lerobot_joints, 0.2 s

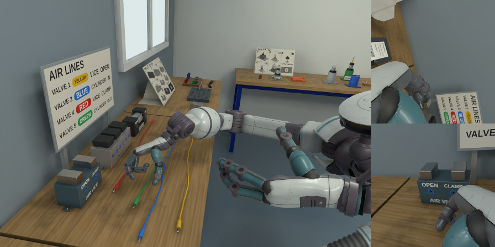R joints 117 47 -67 100 -116 58 -103, 901 -111 74, 12 60 -79, 98 -20 0, 43, tips 22 11 153, 23 95 141, 8 54 93. L joints 86 54 2 132 -103 69 -45, 640 219 393, 34 -93 16, -87 -24 43, 119, tips 21 13 152, 30 -130 154, 6 -130 154. Torso joints 230. Base. Camera 829 668 657, -9 -91 -41, -100 8 5
{"right_j1.pos": 116.9, "right_j2.pos": 47.4, "right_j3.pos": -66.7, "right_j4.pos": 99.5, "right_j5.pos": -115.6, "right_j6.pos": 58.2, "right_j7.pos": -102.6, "right_grip.pos": 36, "right_thumb_x.pos": 21.5, "right_thumb_y.pos": 11.5, "right_thumb_z.pos": 152.5, "right_index_x.pos": 23.4, "right_index_y.pos": 94.9, "right_index_z.pos": 141.4, "right_middle_x.pos": 8.0, "right_middle_y.pos": 54.5, "right_middle_z.pos": 93.1, "left_j1.pos": 86.5, "left_j2.pos": 54.3, "left_j3.pos": 1.6, "left_j4.pos": 131.7, "left_j5.pos": -102.8, "left_j6.pos": 68.6, "left_j7.pos": -44.9, "left_grip.pos": 100, "left_thumb_x.pos": 21.4, "left_thumb_y.pos": 13.5, "left_thumb_z.pos": 151.9, "left_index_x.pos": 29.9, "left_index_y.pos": -129.6, "left_index_z.pos": 153.6, "left_middle_x.pos": 5.8, "left_middle_y.pos": -130.1, "left_middle_z.pos": 154.5, "t1.pos": 230.5, "forward.pos": 0.0, "left.pos": 0.0, "turn_left.pos": 0.0}

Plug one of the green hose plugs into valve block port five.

{"right_j1.pos": 116.4, "right_j2.pos": 47.2, "right_j3.pos": -68.0, "right_j4.pos": 98.2, "right_j5.pos": -116.4, "right_j6.pos": 56.0, "right_j7.pos": -102.9, "right_grip.pos": 25, "right_thumb_x.pos": 23.5, "right_thumb_y.pos": 22.5, "right_thumb_z.pos": 135.5, "right_index_x.pos": 25.4, "right_index_y.pos": 85.9, "right_index_z.pos": 135.4, "right_middle_x.pos": 8.0, "right_middle_y.pos": 54.4, "right_middle_z.pos": 93.0, "left_j1.pos": 86.4, "left_j2.pos": 54.3, "left_j3.pos": 1.7, "left_j4.pos": 131.7, "left_j5.pos": -102.8, "left_j6.pos": 68.5, "left_j7.pos": -44.9, "left_grip.pos": 100, "left_thumb_x.pos": 21.3, "left_thumb_y.pos": 13.5, "left_thumb_z.pos": 151.9, "left_index_x.pos": 29.9, "left_index_y.pos": -129.5, "left_index_z.pos": 153.6, "left_middle_x.pos": 5.8, "left_middle_y.pos": -130.1, "left_middle_z.pos": 154.5, "t1.pos": 230.6, "forward.pos": 0.0, "left.pos": -0.1, "turn_left.pos": 0.0}
